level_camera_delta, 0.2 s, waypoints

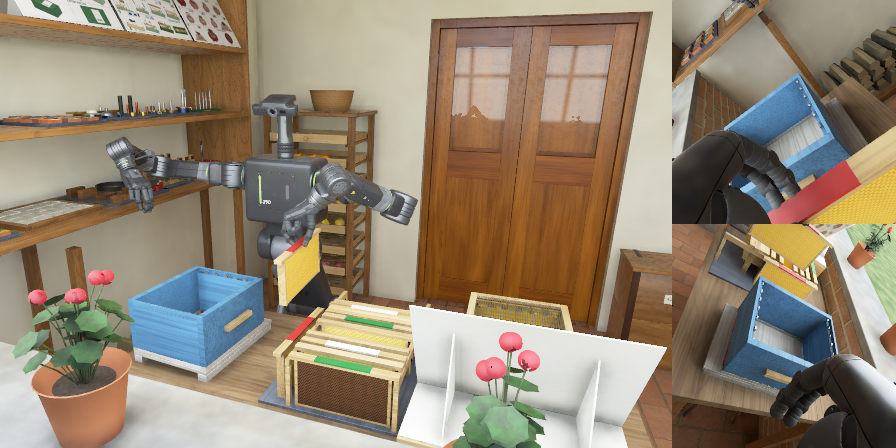R -663 413 1626, 0 100 0, 74 0 -67, 28, tips 15 25 124, 23 67 126, 7 68 125, -10 40 66, -21 39 59. L -100 428 1313, -4 100 1, 94 4 -33, 16, tips 15 -30 124, 25 -60 125, 5 -61 125, -10 -42 56, -22 -42 51. Base. Camera 785, 0 27 96, 100 -1 0

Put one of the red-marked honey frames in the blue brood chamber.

R500500500500500500499t500500500i500500500m500500500r500500500l499500499 L452485508500501500485t503472489i497515494m500512494r500500500l500500500 B500500500
